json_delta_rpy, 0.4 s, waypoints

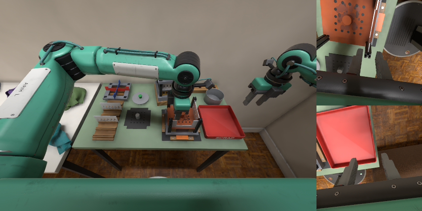R 471 -426 186, 1 0 -100, -1 -100 0, 48. L 408 -79 189, 0 0 -100, -100 1 0, 26. Base. Head 0 50. Camera 131 -4 575, 64 0 -77, 0 -100 0

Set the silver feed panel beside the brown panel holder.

{"right": {"position": {"x": 0.4, "y": 0.7, "z": 0.1}}, "left": {"position": {"x": -0.2, "y": -0.8, "z": -64.2}, "rotation": {"roll": -0.3, "pitch": 0.0, "yaw": 0.0}}, "base": {"forward": 0.1, "left": -0.1, "turn_left": 0.0}}
